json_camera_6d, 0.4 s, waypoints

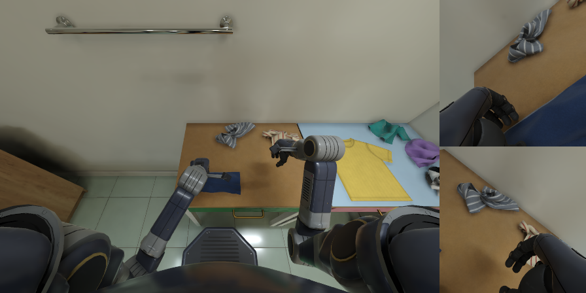R 233 54 597, -4 65 75, -1 -76 66, 27, tips 15 26 125, 24 68 125, 6 68 126, -10 41 66, -21 39 60. L -64 126 663, 0 57 82, 0 82 -57, 32, tips 15 -23 124, 21 -70 125, 4 -70 125, -13 -71 121, -28 -73 110. Base. Head 0 54. Camera 1447, 0 -58 -81
{"right": {"position": [0.233, 0.054, 0.597], "rotation": [-0.999, -0.018, -0.034, -0.008, -0.755, 0.655], "gripper": 0.027, "thumb": [0.015, 0.026, 0.125], "index": [0.024, 0.068, 0.125], "middle": [0.006, 0.068, 0.126], "ring": [-0.010, 0.041, 0.066], "little": [-0.021, 0.039, 0.060]}, "left": {"position": [-0.064, 0.126, 0.663], "rotation": [1.000, -0.004, -0.001, 0.003, 0.818, -0.575], "gripper": 0.032, "thumb": [0.015, -0.023, 0.124], "index": [0.021, -0.070, 0.125], "middle": [0.004, -0.070, 0.125], "ring": [-0.013, -0.071, 0.121], "little": [-0.028, -0.073, 0.110]}, "base": [0.000, 0.000, 0.000], "head": [0.002, 0.951]}

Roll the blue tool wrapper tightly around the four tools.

{"right": {"position": [0.091, 0.109, 0.633], "rotation": [-0.999, -0.015, -0.032, -0.007, -0.805, 0.593], "gripper": 0.034, "thumb": [0.015, 0.022, 0.125], "index": [0.024, 0.071, 0.125], "middle": [0.006, 0.071, 0.126], "ring": [-0.010, 0.041, 0.066], "little": [-0.021, 0.040, 0.059]}, "left": {"position": [-0.146, 0.117, 0.642], "rotation": [0.999, -0.021, -0.027, 0.002, 0.817, -0.577], "gripper": 0.034, "thumb": [0.015, -0.023, 0.124], "index": [0.021, -0.071, 0.125], "middle": [0.004, -0.072, 0.125], "ring": [-0.013, -0.072, 0.121], "little": [-0.027, -0.073, 0.109]}, "base": [0.000, 0.000, 0.000], "head": [-0.001, 0.951]}
